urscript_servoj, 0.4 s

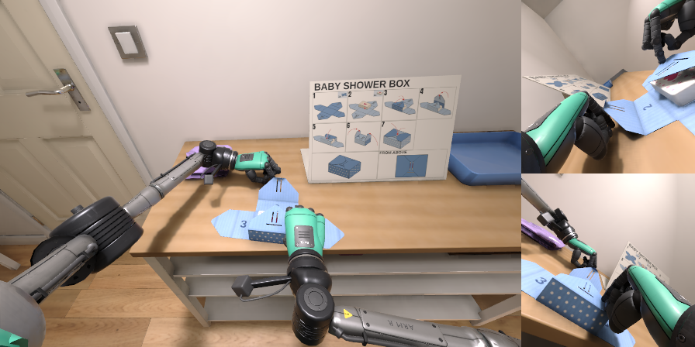R joints 58 30 -91 123 -30 -85 87, 465 37 55, 64 11 -76, 75 12 65, 0, tips 21 44 80, 18 47 123, 6 43 74, -10 40 66, -22 39 60. L joints 63 27 -48 46 127 -71 -94, 623 110 18, 9 -59 -80, -12 79 -60, 0, tips 21 -44 81, 18 -48 125, 6 -44 75, -10 -40 66, -23 -39 60. Torso joints 196. Base. Camera 168 22 470, 72 21 -66, 24 -97 -4
servoj([1.0140, 0.5164, -1.5923, 2.1459, -0.5278, -1.4751, 1.5270]) # right
rq_move(255) # right
set_thumb([0.021, 0.044, 0.080]) # right
set_index([0.018, 0.047, 0.123]) # right
set_middle([0.006, 0.043, 0.074]) # right
set_ring([-0.010, 0.040, 0.066]) # right
set_little([-0.022, 0.039, 0.060]) # right
servoj([1.0966, 0.4795, -0.8386, 0.7992, 2.2229, -1.2424, -1.6357]) # left
rq_move(255) # left
set_thumb([0.021, -0.044, 0.081]) # left
set_index([0.018, -0.048, 0.125]) # left
set_middle([0.006, -0.044, 0.075]) # left
set_ring([-0.010, -0.040, 0.066]) # left
set_little([-0.023, -0.039, 0.060]) # left
set_torso([0.196])
set_base([0.000, 0.000, 0.0000])

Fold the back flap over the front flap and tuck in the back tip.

servoj([1.0116, 0.5302, -1.5917, 2.1518, -0.5296, -1.4687, 1.5302]) # right
set_index([0.018, 0.041, 0.121]) # right
set_ring([-0.010, 0.040, 0.067]) # right
servoj([0.9990, 0.6497, -0.8533, 1.1446, 2.2601, -1.1207, -1.5153]) # left
set_index([0.017, -0.047, 0.124]) # left
set_little([-0.023, -0.039, 0.061]) # left
set_base([0.000, 0.000, 0.0002])
